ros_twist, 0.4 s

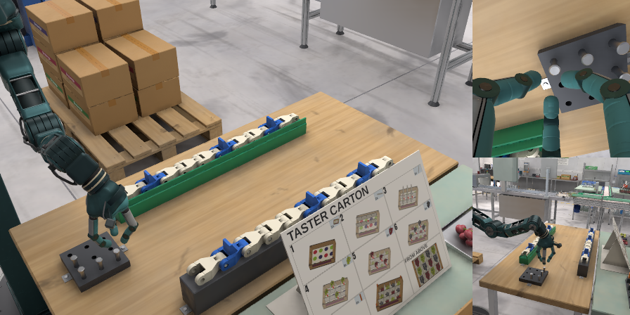R 79 -626 94, -2 -2 -100, -67 75 0, 26, tips 0 -21 152, 18 11 152, -18 10 152. Base. Camera -152 -1472 921, 46 66 -59, 80 -60 -4

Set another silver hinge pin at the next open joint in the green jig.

twist: {linear: {x: -0.014, y: -0.004, z: -0.002}, angular: {x: 0.04, y: -0.05, z: -0.03}}
gripper: {position: 0.026}
thumb: {thumb_x: 0.000, thumb_y: 0.000, thumb_z: 0.000}
index: {index_x: 0.000, index_y: 0.000, index_z: 0.000}
middle: {middle_x: 0.000, middle_y: 0.000, middle_z: 0.000}
cmd_vel: {linear: {x: 0.000, y: 0.000}, angular: {z: 0.000}}
